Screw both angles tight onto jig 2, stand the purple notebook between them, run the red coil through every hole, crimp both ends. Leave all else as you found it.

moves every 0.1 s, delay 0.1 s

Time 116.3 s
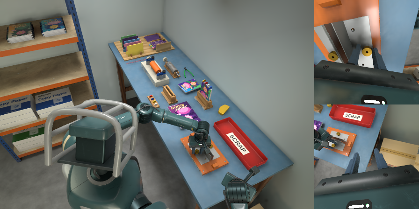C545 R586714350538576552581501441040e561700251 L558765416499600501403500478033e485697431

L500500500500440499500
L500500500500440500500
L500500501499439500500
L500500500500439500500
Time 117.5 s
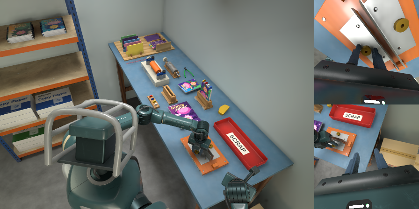C545 R586714350538576552581501441040e561700251 L558765416500600501596500471033e484701431

L500500500500440500500
L500500500500440500500
L499500500500441500500
L500500500500447500500
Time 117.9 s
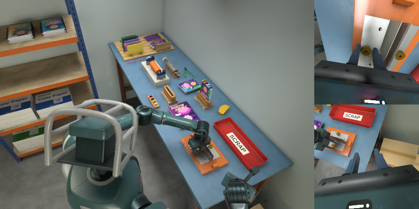C545 R586714350538576552581501441040e561700251 L558765416500600501584500554033e484702431

L500500500500457500468
L500500500500483500500
L500500500500511500500
L500500500500536500500
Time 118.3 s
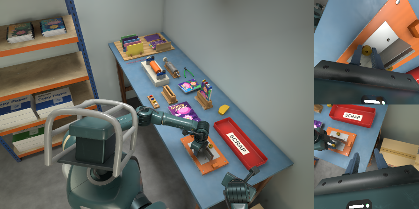C545 R586714350538576552581501441040e561700251 L558765416500600501566500575025e484702430

L500500500500552500500
L500500500500559500500
L500500500500560500500
L501500500500560500500
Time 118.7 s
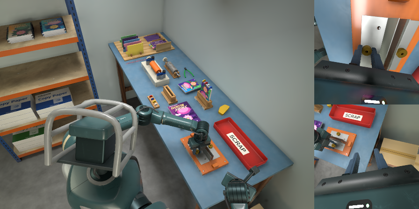C545 R586714350538576552581501441040e561700251 L558765416500600501600500505025e484701431

L501500500500560500500
L501500500500560500500
L501500500500560500500
L501500500500560500500
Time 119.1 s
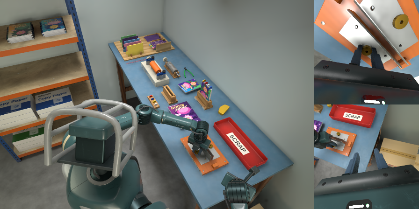C545 R586714350538576552581501441040e561700251 L557765416500600500569500427025e484700431

L501500500500560500500
L502500500501560500500
L502500500501560500500
L502500500500560500500
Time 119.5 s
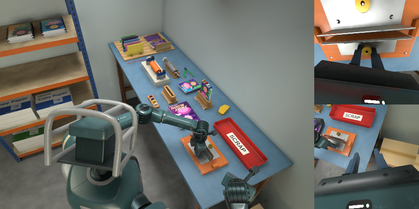C545 R586714350538576552581501441040e561700251 L557765416500600500489500401025e485699431

L502500499500560500500
L502500499500560500500
L502500499500560500500
L502500499500560500500
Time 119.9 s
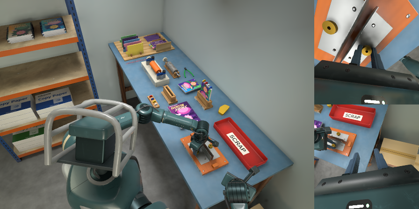C545 R586714350538576552581501441040e561700251 L557765416500600501417500444025e485698431

L501500499500560500500
L501500499500560500500
L501500499500560500500
L501500499500560500500
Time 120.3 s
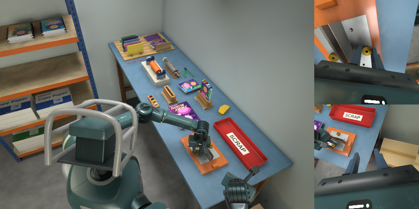C545 R586714350538576552581501441040e561700251 L558765416500600501404500527025e485697431

L501500499500560500500
L501500499500560500500
L501500499500560500500
L501500499500556500500
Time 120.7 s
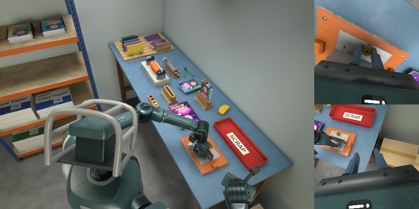C545 R586714350538576552581501441040e561700251 L558765416500600500458500591025e485697431

L500500499500548500500
L500500499500529500500
L500500499500511500500
hold
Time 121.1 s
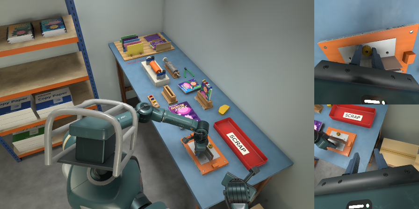C545 R586714350538576552581501441040e561700251 L558765416500600500502500600025e485697431

hold
L500500499500490500510
L500500499500479500507
L500500500500463500500
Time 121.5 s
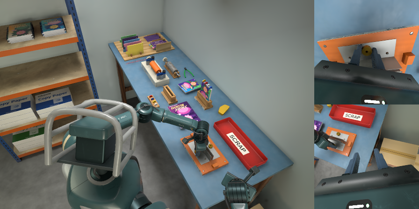C545 R586714350538576552581501441040e561700251 L558765416500600500488500599032e485697431

L500500501500450500500
L500500501500443500500
L500500500500441500500
L500501500500441500500
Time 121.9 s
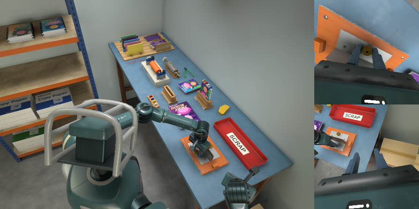C545 R586714350538576552581501441040e561700251 L558765416500600500422500563032e485697431

L500501500500442500500
L500500500500442500500
L500500500500441500500
L500500500500441500500
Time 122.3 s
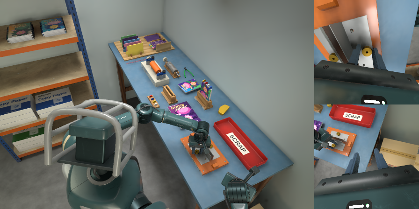C545 R586714350538576552581501441040e561700251 L558766416500600501401500483032e485698431

L500500500500442499500
L500500500500442499500
L500500500500441500500
L500500500500441500500
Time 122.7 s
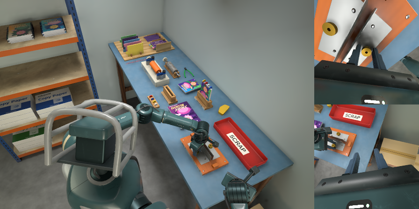C545 R586714350538576552581501441040e561700251 L558766416500600501447500415032e485698431

L500500500500442500500
L500500500500442499500
L500500500500441499500
L500500500500441500500
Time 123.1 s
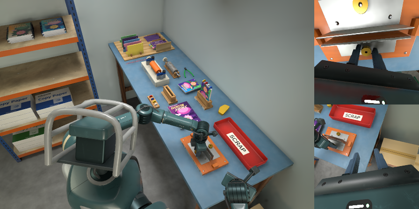C545 R586714350538576552581501441040e561700251 L558765416500600501529501404032e485699431

L500500501500442500500
L500500500500442500500
L500500500500441500500
L500500500500441500500
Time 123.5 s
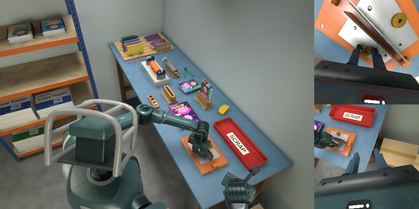C545 R586714350538576552581501441040e561700251 L558765416500600501591501458032e485700431

L500500500500442500500
L500500500500442499500
L500500500500443499500
L500500500500448500500
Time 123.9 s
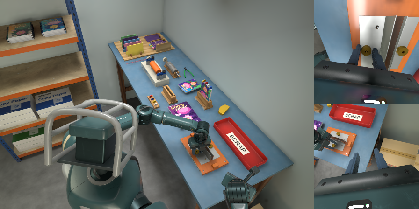C545 R586714350538576552581501441040e561700251 L558765416500600501592499540032e484701431

L500500500499459500468
L500500500500484500500
L499500500500511500500
L500500500500535500500
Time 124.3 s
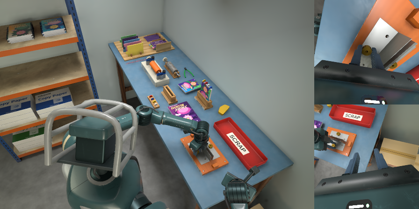C545 R586714350538576552581501441040e561700251 L558765416500600501578500563025e484701431

L500500500500550500500
L500500501500557500500
L500500501500558500500
L501500501501558500500
